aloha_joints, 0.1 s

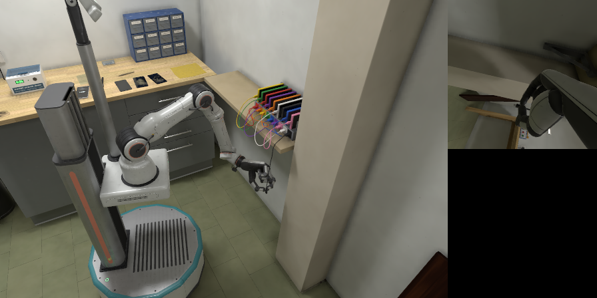R joints -22 64 101 -132 87 71, 664 -43 620, 9 -92 -37, 99 3 17, 0, tips 23 55 155, 26 78 157, 9 63 89, -14 60 80, -31 60 72. Torso joints 392. Base. Camera 271 -1059 1728, 13 78 -61, 98 -18 -1
[-0.386, 1.113, 1.760, -2.312, 1.527, 1.236, 0.00, 0.023, 0.055, 0.155, 0.026, 0.078, 0.157, 0.009, 0.063, 0.089, -0.014, 0.060, 0.080, -0.031, 0.060, 0.072, 0.392, 0.000, 0.000, 0.000]

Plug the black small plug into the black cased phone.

[-0.392, 1.127, 1.658, -2.143, 1.510, 1.136, 0.00, 0.026, 0.069, 0.148, 0.029, 0.064, 0.150, 0.009, 0.063, 0.089, -0.014, 0.061, 0.080, -0.031, 0.060, 0.072, 0.392, 0.000, 0.000, 0.000]
